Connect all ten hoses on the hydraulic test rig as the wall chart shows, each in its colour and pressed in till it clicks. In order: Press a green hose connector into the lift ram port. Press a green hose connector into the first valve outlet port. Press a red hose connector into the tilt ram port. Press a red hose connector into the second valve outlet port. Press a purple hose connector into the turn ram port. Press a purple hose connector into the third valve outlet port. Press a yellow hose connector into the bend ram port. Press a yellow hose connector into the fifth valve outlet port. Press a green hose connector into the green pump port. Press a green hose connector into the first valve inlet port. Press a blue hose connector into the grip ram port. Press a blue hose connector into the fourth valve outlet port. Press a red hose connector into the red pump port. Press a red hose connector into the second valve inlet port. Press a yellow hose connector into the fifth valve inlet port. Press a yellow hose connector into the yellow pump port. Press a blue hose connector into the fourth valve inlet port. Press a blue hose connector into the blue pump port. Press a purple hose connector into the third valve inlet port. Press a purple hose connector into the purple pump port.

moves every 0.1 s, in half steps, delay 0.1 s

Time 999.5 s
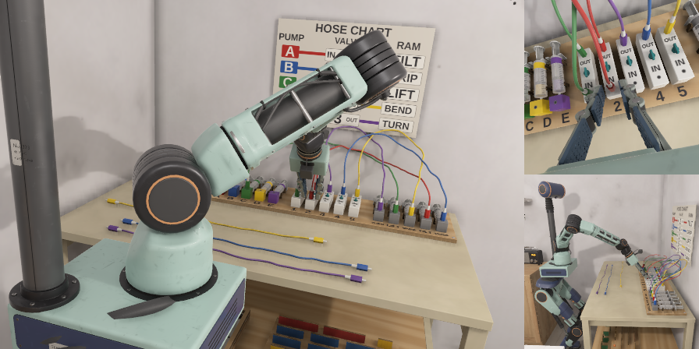C517 R540605546517580557596500472028e541510427

R490454468472478484500
R487448458464472481504
R485456454460468479500
R487470455459468478508
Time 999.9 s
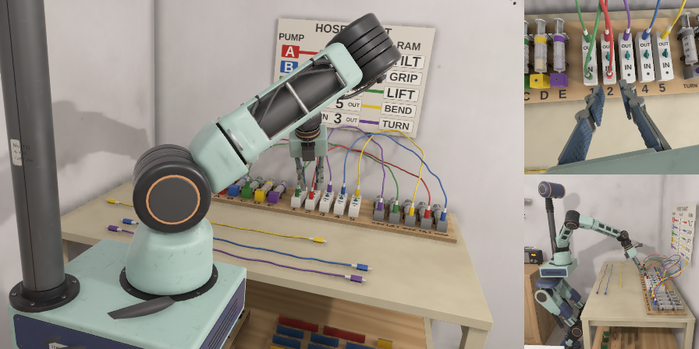C517 R538595538519589542598483492031e537504426

R490482456459468478500
R490486456459468478504
R490490456457468477500
R491492454457468477504
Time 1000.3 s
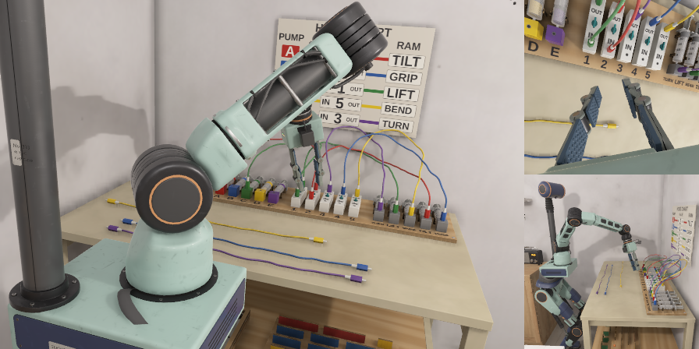C517 R536591529527594520592469523040e533500430

R493494453459468478500
R493496450459470478505
R491500451460468477500
R493506453460468477500
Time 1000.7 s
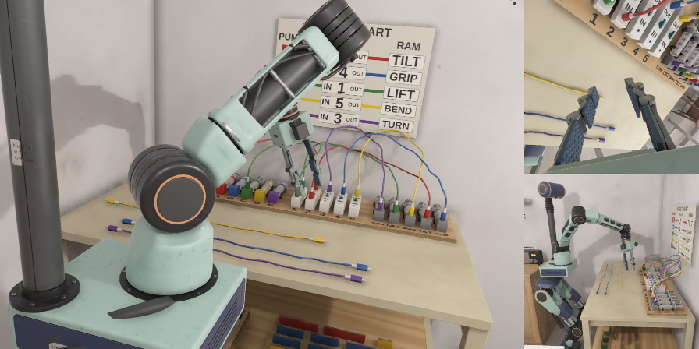C517 R534590518541591500577465554050e527498437

R494514457457470477500
R493520463457470477500
R495528467459468478500
R497532470460468477500
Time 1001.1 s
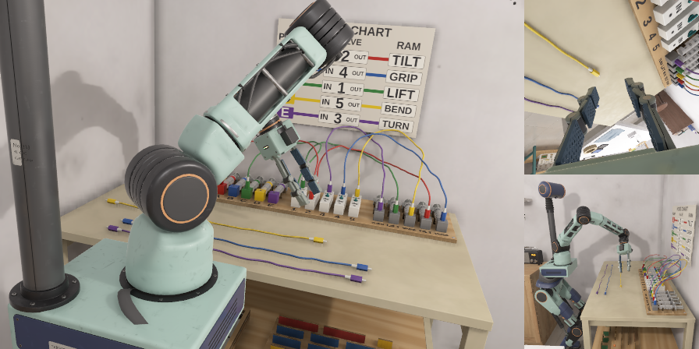C517 R533593509559580485555474579050e522498445

R498534477461470478500
R500532482464474481500e492538545
R504536483472480484500e510548534
R506542486482484489500e511544527
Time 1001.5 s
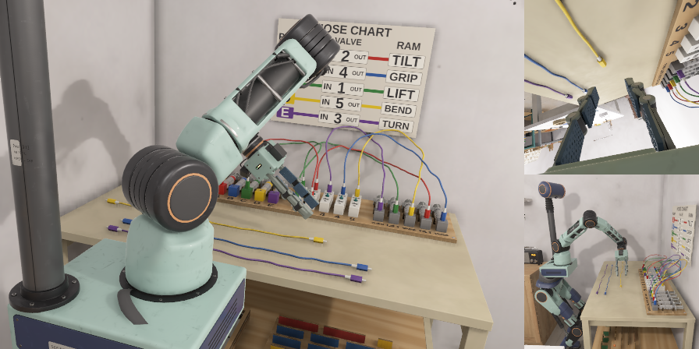C517 R533601504574564480533491594050e519505455

R510544491485488492500
R510538493486490494500
R507524496
R503508500499498499500
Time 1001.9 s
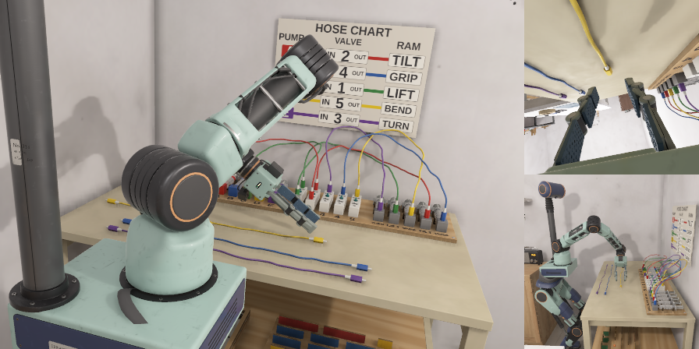C517 R535609502579557480525500597050e520513461

R500500500
hold
R500500500501500501493
R504508499
